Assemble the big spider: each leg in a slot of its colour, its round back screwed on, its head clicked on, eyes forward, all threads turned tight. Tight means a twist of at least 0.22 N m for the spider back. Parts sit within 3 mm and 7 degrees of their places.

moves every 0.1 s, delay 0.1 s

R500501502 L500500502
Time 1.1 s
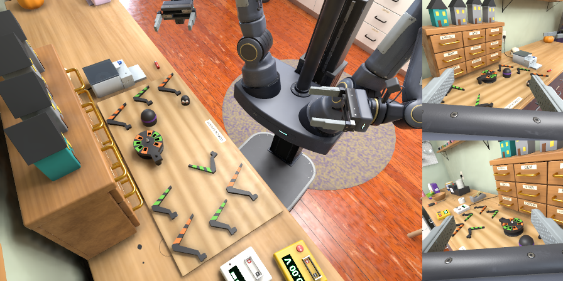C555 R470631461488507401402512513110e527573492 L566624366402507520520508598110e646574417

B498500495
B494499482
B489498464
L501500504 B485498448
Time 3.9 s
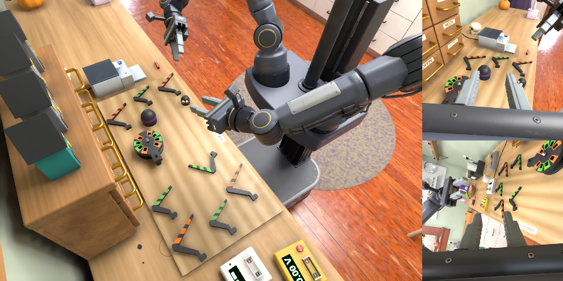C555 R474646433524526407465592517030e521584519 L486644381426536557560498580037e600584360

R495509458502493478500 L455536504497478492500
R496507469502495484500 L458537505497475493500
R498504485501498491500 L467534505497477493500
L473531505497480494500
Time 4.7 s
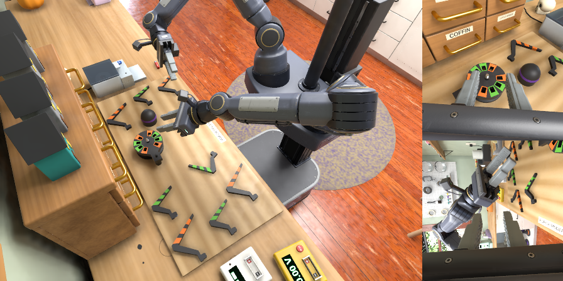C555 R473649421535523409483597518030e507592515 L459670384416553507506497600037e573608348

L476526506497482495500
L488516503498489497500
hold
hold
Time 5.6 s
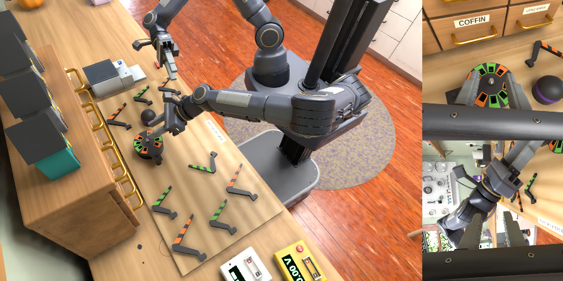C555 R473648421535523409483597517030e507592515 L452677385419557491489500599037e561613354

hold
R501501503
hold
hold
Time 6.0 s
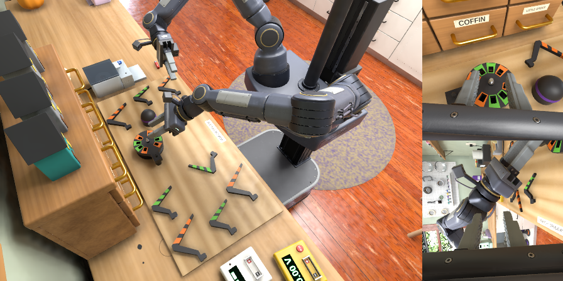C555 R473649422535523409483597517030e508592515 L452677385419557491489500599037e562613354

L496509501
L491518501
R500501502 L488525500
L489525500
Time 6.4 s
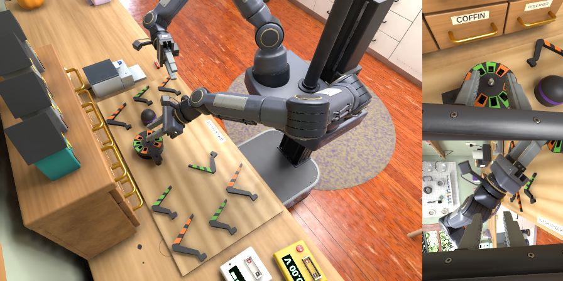C555 R472649422535523409483597517030e508592515 L448684384419557491489500599037e558618354

L492521500
L495516501
L498508501
L500503502
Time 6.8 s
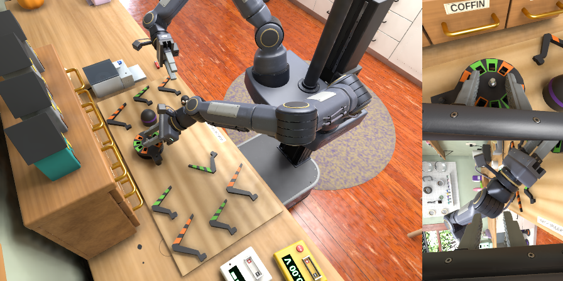C555 R473649422535523409482597517030e508592515 L446690384419557491489500599037e555623354

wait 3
L501501502
L501501503
hold
L501501503
hold
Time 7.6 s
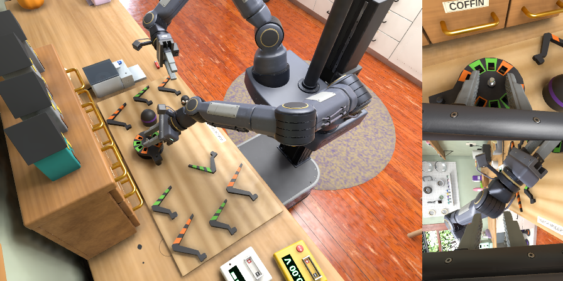C555 R473649422535523409483597517030e508592515 L446690385419557491489500599037e555623354

hold
L501501501500500500463
hold
hold
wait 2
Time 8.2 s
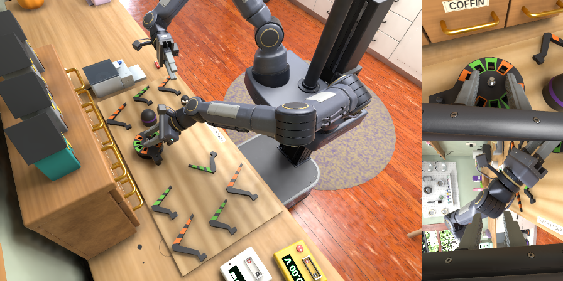C555 R473649422535523409483597517030e508592515 L446690384419557491489500599032e555623354

hold
hold
hold
L502500503
L509497504
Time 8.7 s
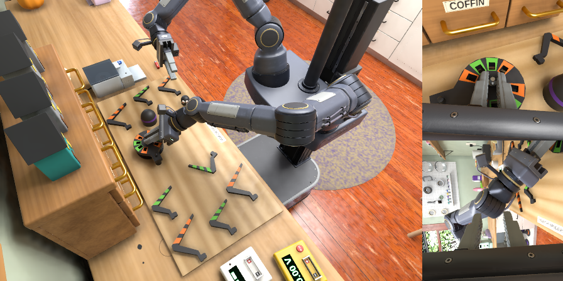C555 R473649422535523409483597517030e508592515 L446690384419557491489500599011e555623354

L517494504
L527494504
L534497505
L537499506
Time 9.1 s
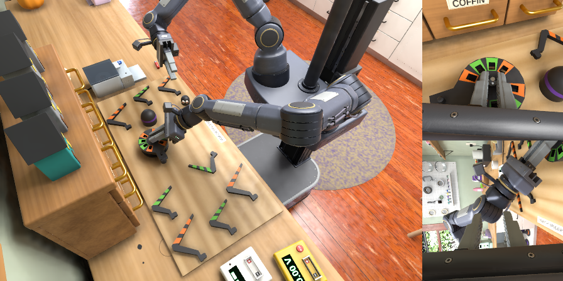C555 R473649422535523409483597517030e508592515 L454688386419557491489500599011e560619351

L536500506
L529504505
L518507504
L508506503
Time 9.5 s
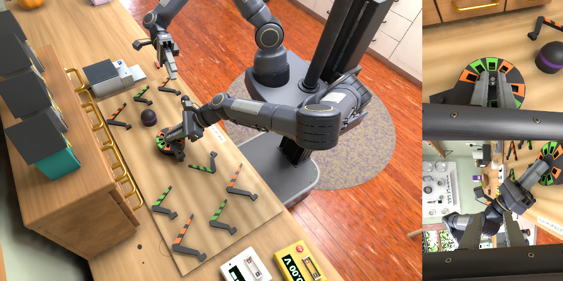C555 R473649422535523409482597517030e508592515 L468689387419557491489500599011e566618347

L503502502
hold
hold
L501501502500500500527
hold
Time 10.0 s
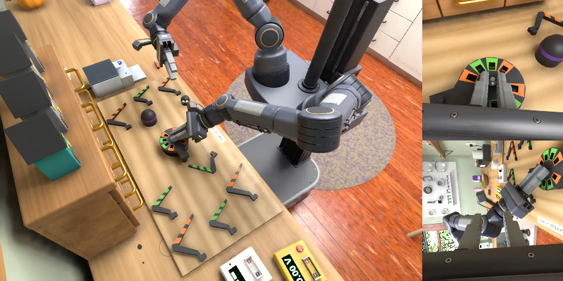C555 R473649422535523409483597517030e508592515 L469690387419557491489500599011e566618346

hold
hold
hold
hold
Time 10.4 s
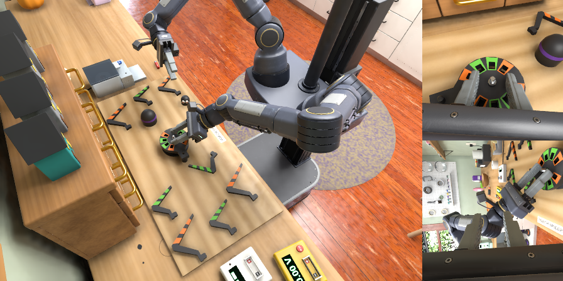C555 R473649422535523409483597517030e508592515 L469690387419557491489500599038e566618346

L501499502
L506492502
L512483501500499500500
L512481491500493499500
L508485479501488499500
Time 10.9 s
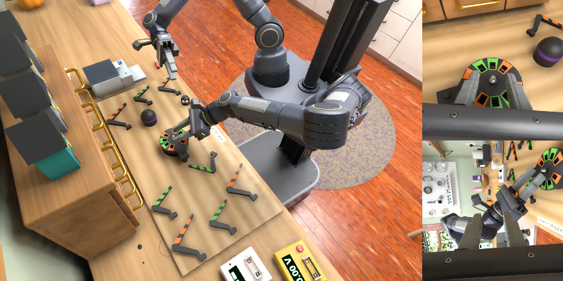C555 R473649422535523409482597517030e508592515 L473684386419558488485500599038e570613347

L501494470501484498500
L497501465501481498500e499506497
L494505465501481497500
L494506465501481497500
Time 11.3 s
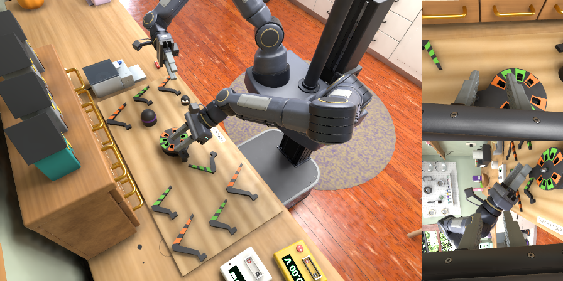C555 R472649422535523409483597517030e508592515 L472683372426561470461499592038e569612348

L495505465501481498500
L495505466501481498500
L495505466501481498500
L495505465501481498500
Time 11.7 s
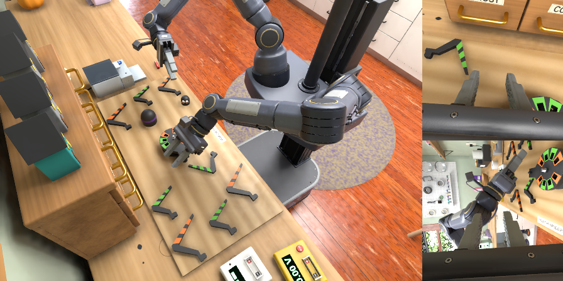C555 R473649422535523409483597517030e508592515 L469685356439563452437499578038e565614349

L496505465502481498500
L496505466502481498500
L497504473501485498500
L498503481500489498500
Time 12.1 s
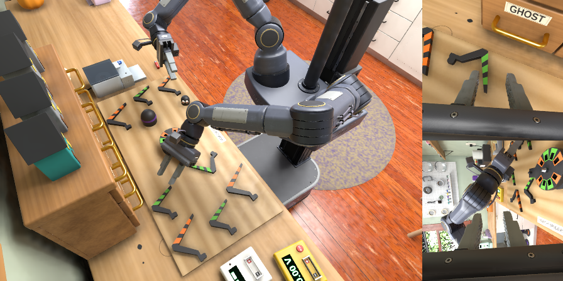C555 R472649422535523409483597517030e508592515 L467687342455566440419499559038e561618351

L499502491500494499500
hold
L501500501
hold
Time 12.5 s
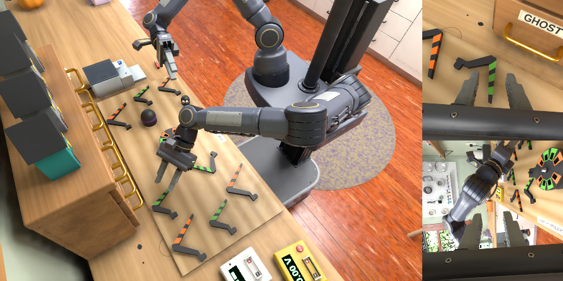C555 R473649422535523409483597517030e508592515 L467688339459567438416500555038e559620351

L500501501
L497509498
L495518494
L495523492
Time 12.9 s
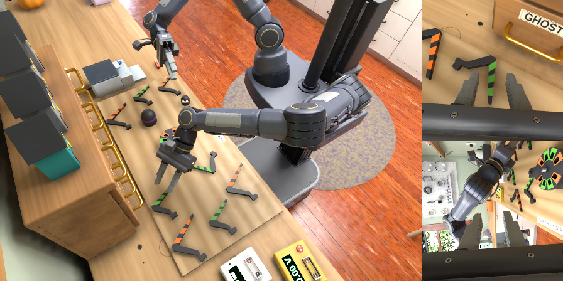C555 R473649422535523409483597517030e508592515 L465691337459567438416500555038e558622351

L495523493499499500500
L496519496
L498514498
L500507500
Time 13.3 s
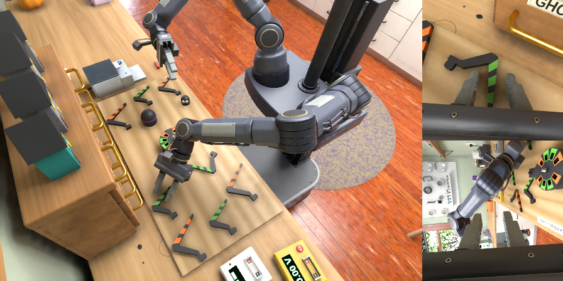C555 R472649422535523409483597517030e508592515 L463699335460567437416500554038e556627351

hold
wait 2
L501500501500500500462
hold
hold
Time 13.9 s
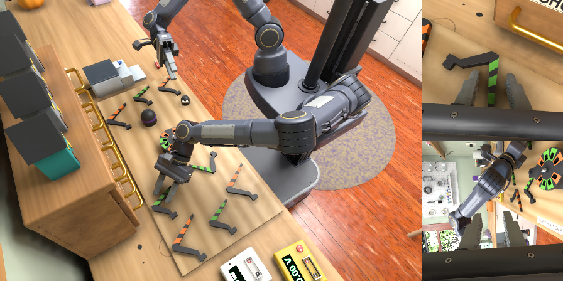C555 R473649422535523409483597517030e508592515 L463700334460567437416500554038e556628351

L500500502
hold
hold
hold
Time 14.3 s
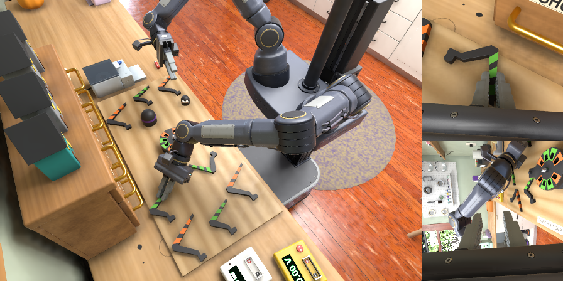C555 R473649422535523409483597517030e508592515 L463700334460567437416500554008e556628351

hold
L501494502
L501483502
R502501497 L504472506501503501500
R505500489 L510464514501507502500e519483490
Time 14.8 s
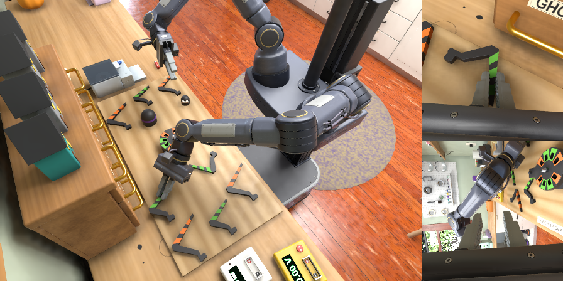C555 R472649422535523409483597517030e508592515 L463695335459567437416500554008e558624351

R509500477 L516463523501511503500
R513500466 L522466532501514504500
R515501459 L524470537502516505500
R515500456 L526470539502518506500
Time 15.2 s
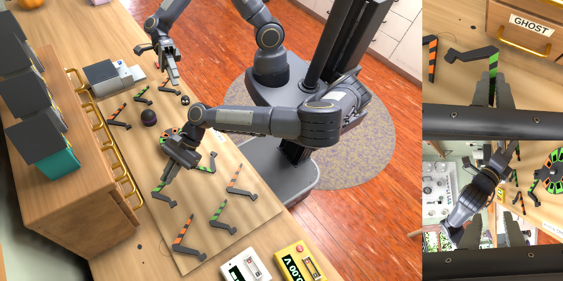C555 R476649410535523409483597517030e505593510 L471681344446565447427495568008e571611347

R515500457 L526470538503518505500
R514500458499500501500 L526471539503518505500
R513500463 L526470540502518505500e541482495
R510500471 L526470540502518505500e541483497
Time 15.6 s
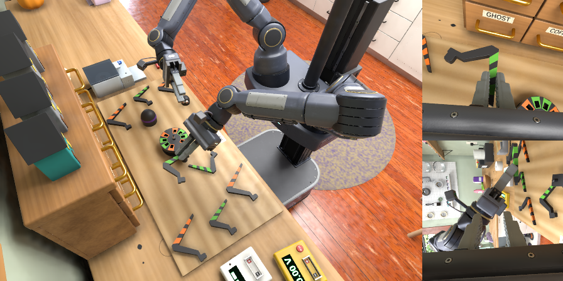C555 R483649389535522409482597517030e501595501 L483666362428561468450486586008e588600346

R506500483 L526470539502518505500
L526470540502518505500
R501501501 L524473536502516505500
L519478530502513504500
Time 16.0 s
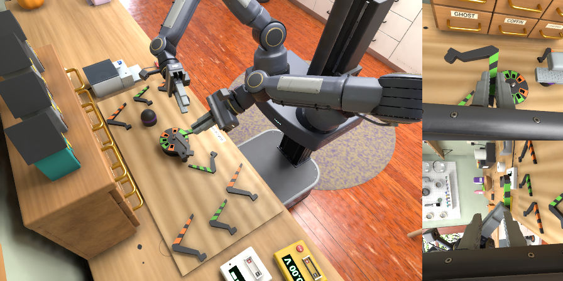C555 R484648384535522409482597517030e500596499 L493655375419557486471482594008e605590350

L512486520501509503500
L505494510501504501500
hold
hold
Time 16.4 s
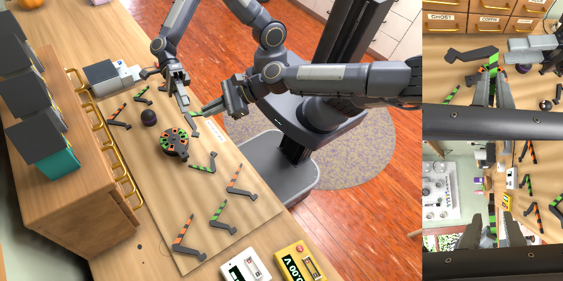C555 R484649384535522409482597517030e500596499 L497650382416554496482479596008e611587353

hold
R503501496
R506503488500500499500
R508504482501500499500
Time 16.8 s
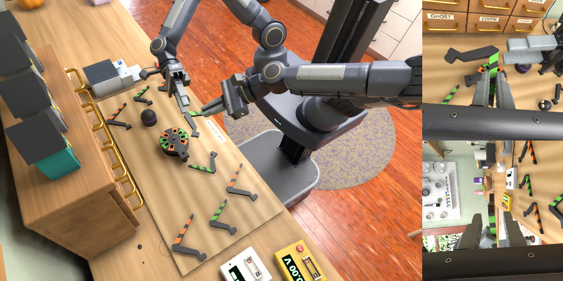C555 R485649382535522409482597517030e499596497 L497650382416554496481479596008e611587353

R509505480
R508504482
R506504487
R503502495
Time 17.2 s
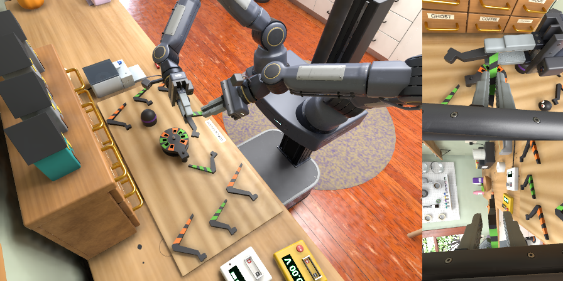C555 R488650374535523409483597518030e497598492 L497650381416554496481479596008e611587353

R501501500
hold
hold
R501501502500500500470
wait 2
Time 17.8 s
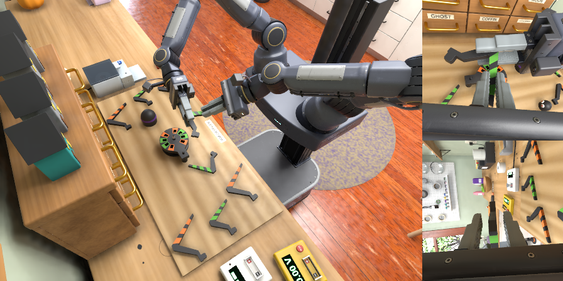C555 R488651373535523409483597518030e497598491 L497650381416554496481479596008e611587353

hold
hold
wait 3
L500501502500500500525
hold
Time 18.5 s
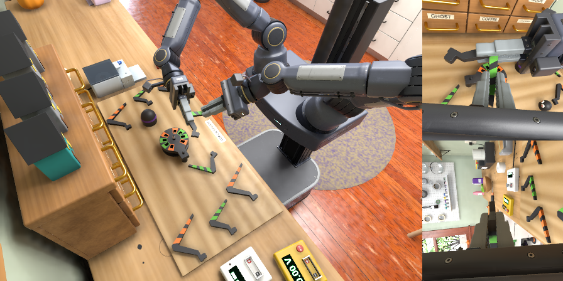C555 R488651373535523409483597518009e497598491 L497650381416554496481479596008e611587353

hold
hold
hold
hold
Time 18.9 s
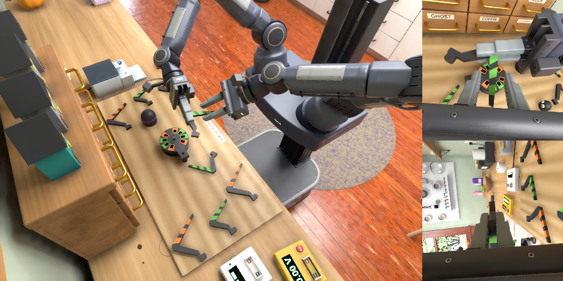C555 R488651373535523409483597518009e497598491 L497650381416554496481479596033e611587353

L504495502
L511486501
R501502504501500503500 L518486497499497500500
R500506508503501509500 L522499492498491499500
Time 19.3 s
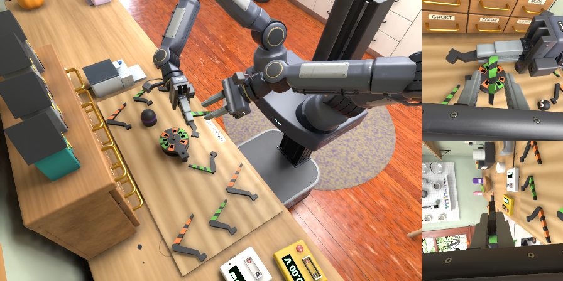C555 R488651373535524409481596518009e497598491 L501646380416554494480479596033e617583360

R498512511506503516500 L522515487497485497500
R497516515508503522500 L519527485497482496500
R497518517510503526500 L516533485497481497500
R496519518511504527500 L516535485496481497500e468520472
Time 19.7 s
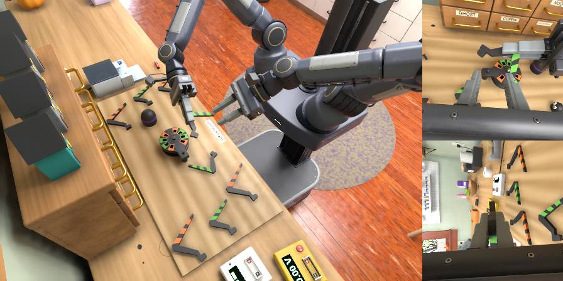C555 R487656377524539411460587528009e504591494 L508653375422557476460484590033e615583359

R496519518511504527500 L517534485496481497500e464522474
R496518518510504527500 L517534486496481497500e462522478
R496517519510504527500 L517534486496480497500e460522481
R495517519510503527500 L518535486496480497500e459525483
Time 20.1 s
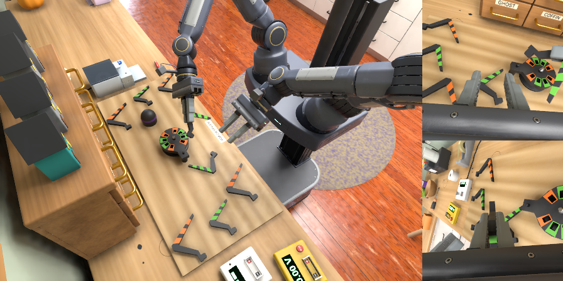C555 R486664384499558418432559543009e512585495 L515668368434558453437490577033e598591352

R495516519510503526500 L518533485496481497500e461527486
R495517519510504526500 L519534485496481496500
R496516519510504526500 L517531487497482497500
R496516519510504527500 L514525491497485498500
